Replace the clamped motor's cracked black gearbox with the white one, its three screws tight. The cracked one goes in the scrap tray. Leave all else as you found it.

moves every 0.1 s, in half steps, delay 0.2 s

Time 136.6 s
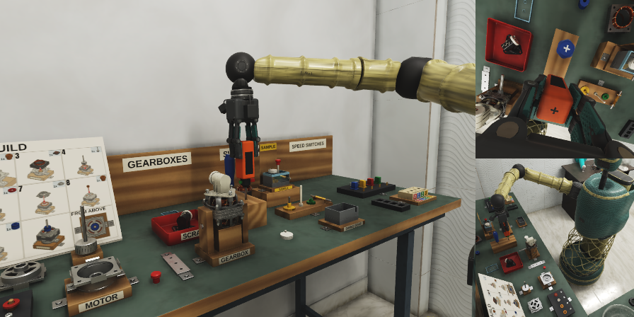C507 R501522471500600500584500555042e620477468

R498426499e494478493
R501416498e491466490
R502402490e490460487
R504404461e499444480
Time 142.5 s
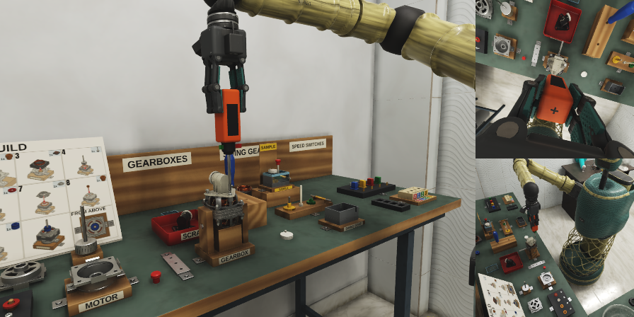C507 R491492415500600500584500554042e603449456

hold
hold
hold
hold
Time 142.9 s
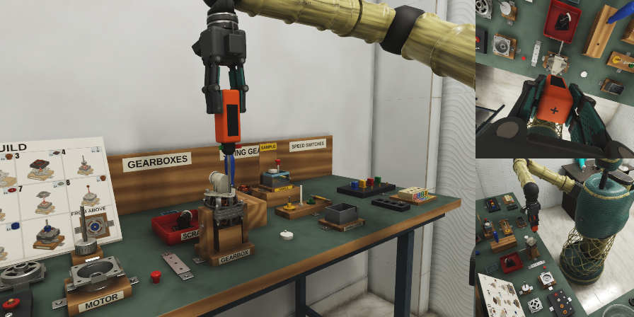C507 R491492415500600500584500554042e603449456

hold
hold
hold
hold
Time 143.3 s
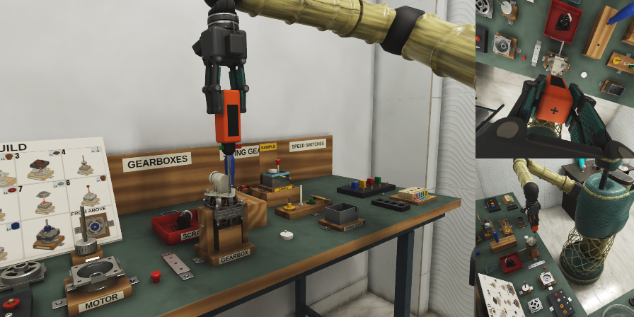C507 R491492415500600500583500555042e603449456

R498510499
R498504499
R498498499
R500488500
R498472499e497494497
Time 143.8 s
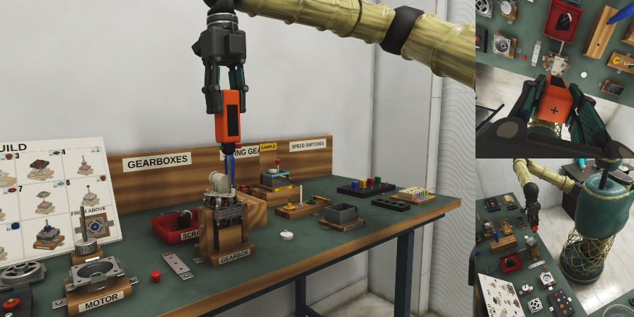C507 R491492415500600500583500555042e603449456

R494456498
R475450492
R457468490
R447498509
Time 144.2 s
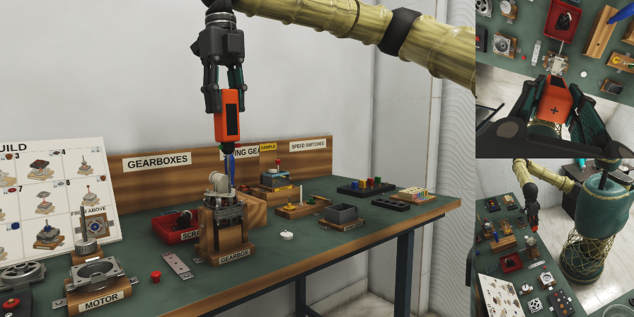C507 R491490415501600499584500555042e602448456

R453506531
R472506532
R484510524
R491514512502500501500
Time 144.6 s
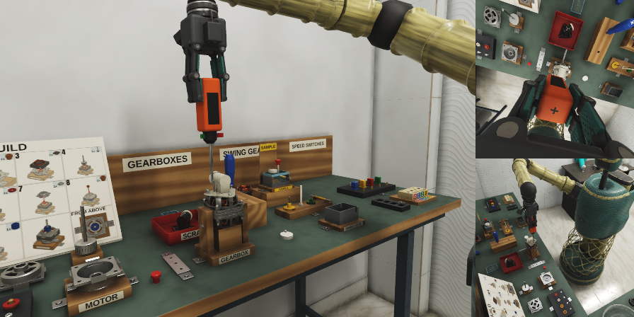C507 R482486416501600500584500554042e594446453

R497516503
R501512498
R503510499e500512506
R500516500
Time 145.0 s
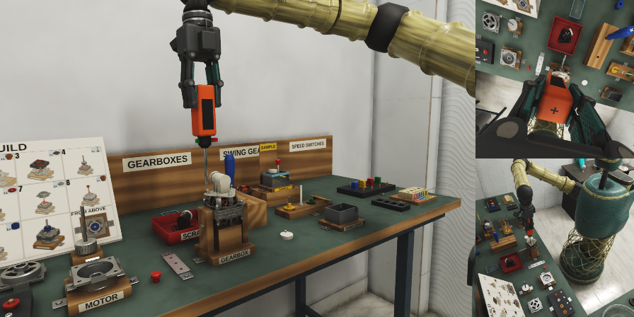C507 R478489421500600500584500554042e593448453

R500520500
R500520500
hold
hold
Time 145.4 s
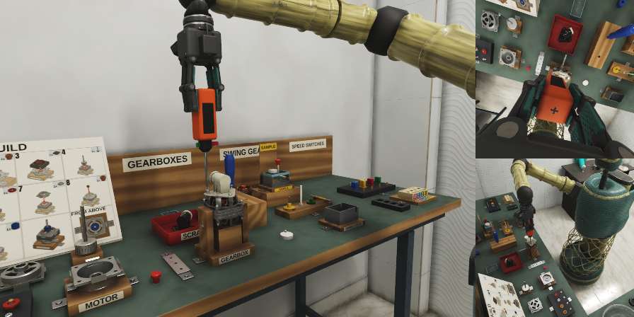C507 R479491420500600500584500554042e592449454

hold
hold
hold
hold
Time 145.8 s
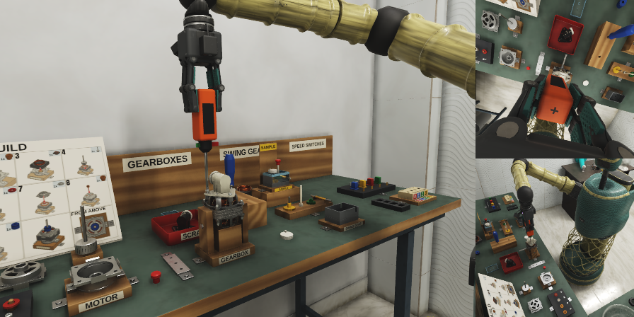C507 R479491420500600500584500554042e593450455

hold
hold
hold
hold
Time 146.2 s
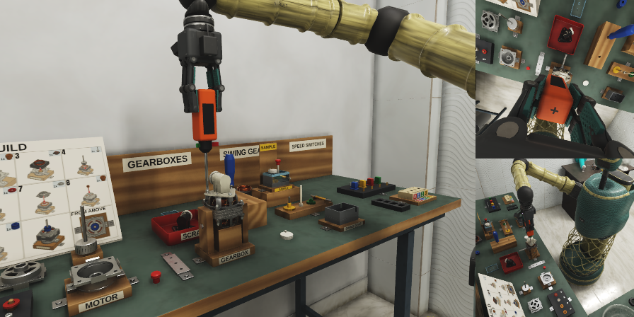C507 R479491420500600500584500554042e593450455

R499518502
hold
hold
hold
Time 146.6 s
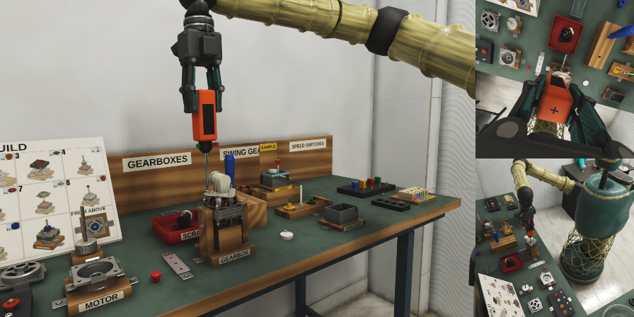C507 R479492420500600500584500554042e593450455

R499518502
hold
hold
hold
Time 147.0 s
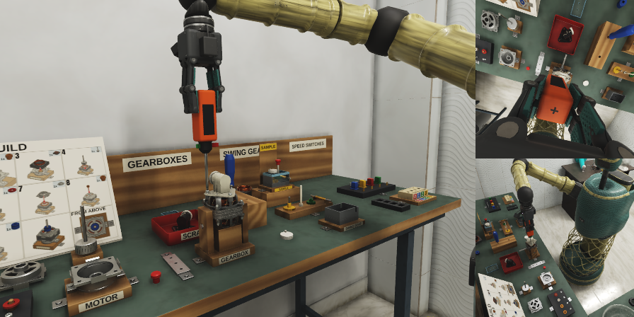C507 R479492420500600500584500554042e593450455

R499518502
hold
hold
R499518502
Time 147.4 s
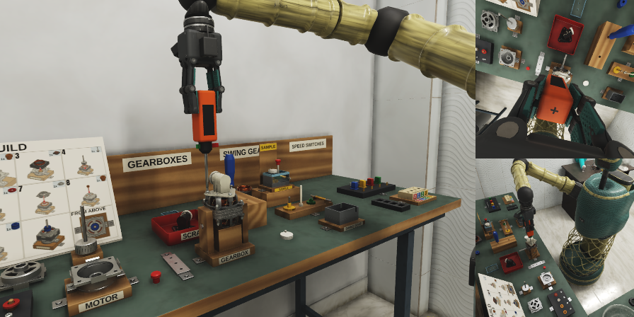C507 R479492420500600500584500554042e593450455

hold
R499518502
hold
hold
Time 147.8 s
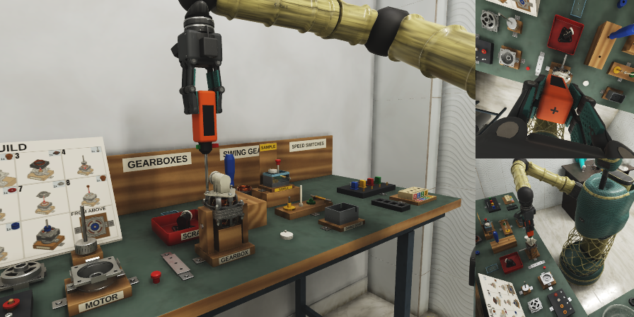C507 R479492420500600500584500554042e593450455

R499518502
hold
hold
hold
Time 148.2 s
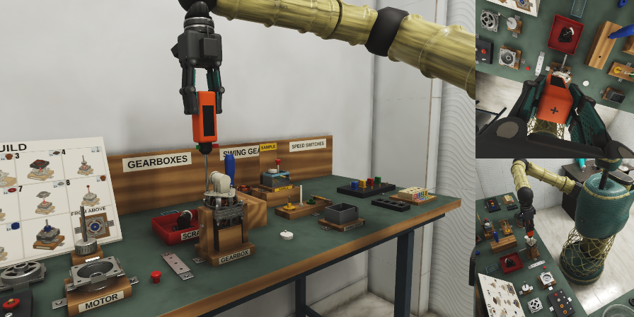C507 R479492420500600500584500554042e593450455

hold
hold
hold
hold
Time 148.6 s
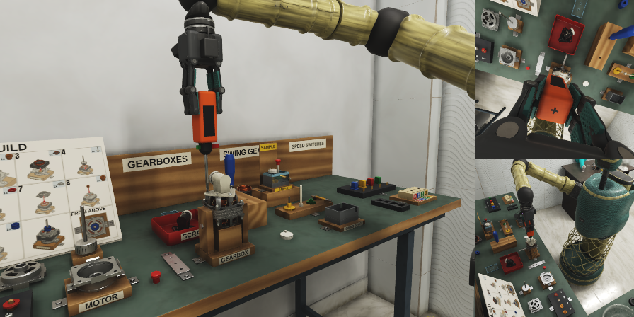C507 R479492420499600500583501556042e593450455

R497510501
R497504501
R499498502
R499488502
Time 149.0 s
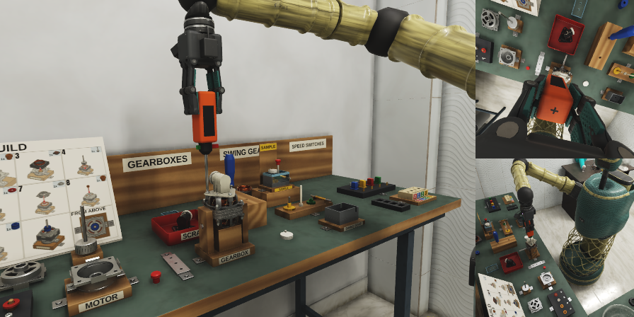C507 R479492420500600500583500555042e593450455

R500468500
R500444500
R504416500
R511414500
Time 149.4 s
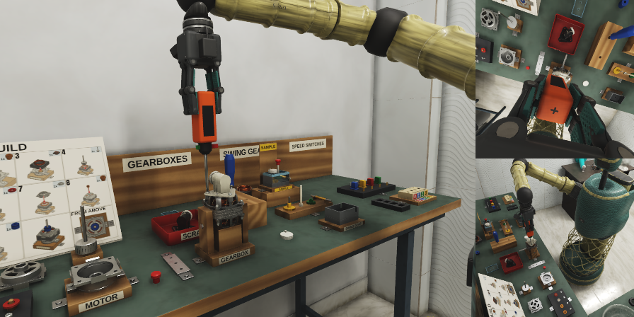C507 R478492421501600499583500555042e592450454

R526460515e525494501
R543488532e544510513
R555500534e554516517
R552504527
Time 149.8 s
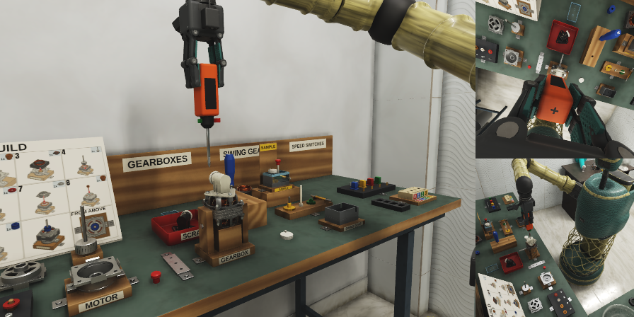C507 R481478422500600501584500554042e595444452

R530524516
R510542506
R501542503
R501530498
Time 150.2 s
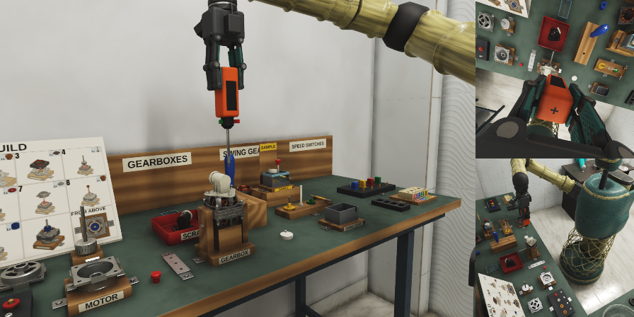C507 R491481428500600500584500554042e606448456

R501518498
R499516497
R498514499
R500512500
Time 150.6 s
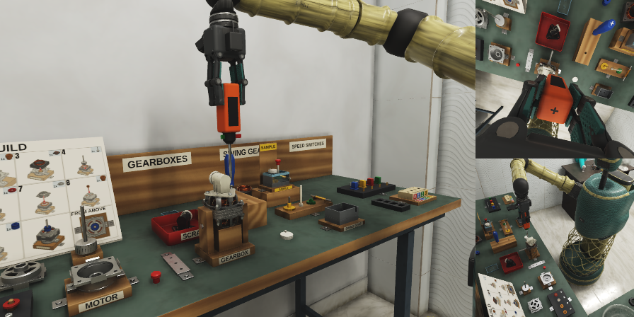C507 R492488429500600500584500554042e606450457

R501514498
R501520498
R500520500
hold
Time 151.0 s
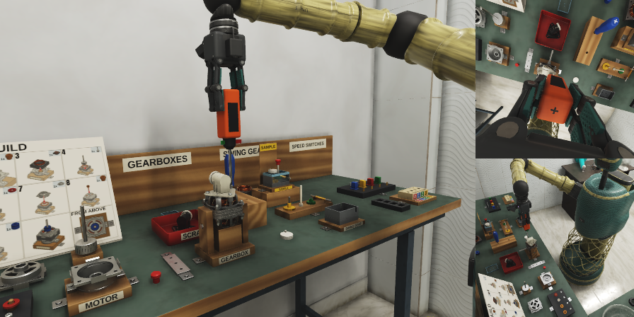C507 R492491429500600500584500554042e606451458

R497520501
hold
hold
hold
